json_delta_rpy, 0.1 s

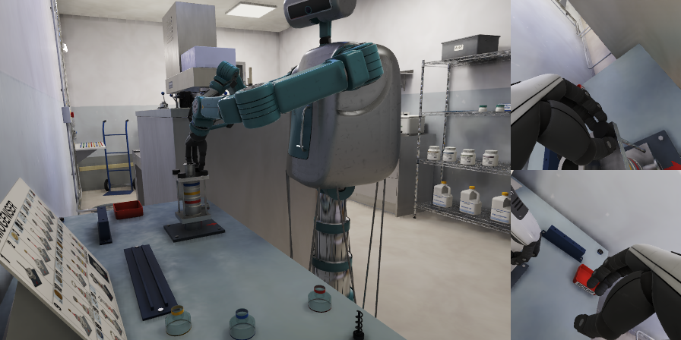R 417 -231 343, 0 0 -100, 100 8 0, 38, tips 14 20 124, 24 73 125, 7 73 125. L 456 -75 208, 0 0 -100, -45 89 1, 21, tips 17 -28 124, 24 -65 125, 6 -64 125. Base. Camera 491 1068 393, -20 -96 -18, -98 21 -3

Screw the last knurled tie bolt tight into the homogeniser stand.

{"left": {"position": {"x": -0.3, "y": -0.7, "z": -0.1}, "rotation": {"roll": -0.1, "pitch": 0.1, "yaw": 10.5}, "grip": 0.21, "index": {"index_x": 0.0, "index_y": 1.0, "index_z": 0.0}, "middle": {"middle_x": 0.2, "middle_y": -1.1, "middle_z": -0.3}}}
